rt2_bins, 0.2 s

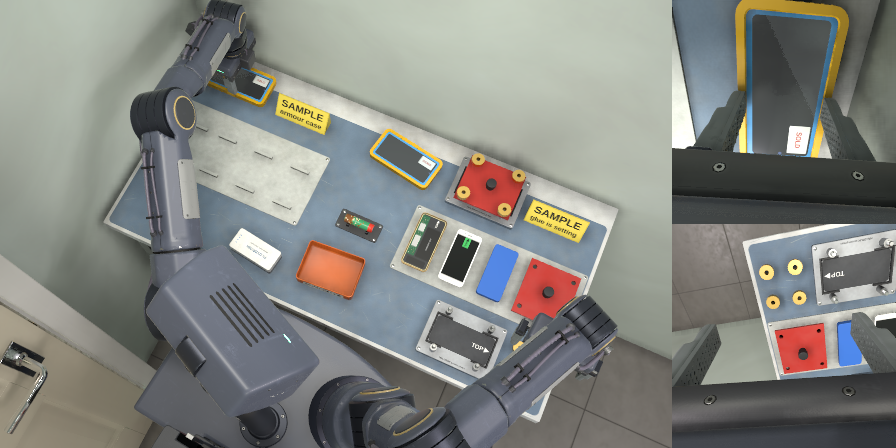R 301 -386 258, 0 0 -100, 0 100 0, 110. L 600 461 31, 0 0 -100, 100 8 0, 63. Base. Camera -88 -221 1603, 29 19 -94, 50 -87 -2

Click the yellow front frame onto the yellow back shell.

0 128 128 128 128 128 128 0 128 128 123 128 128 128 110 128 128 128
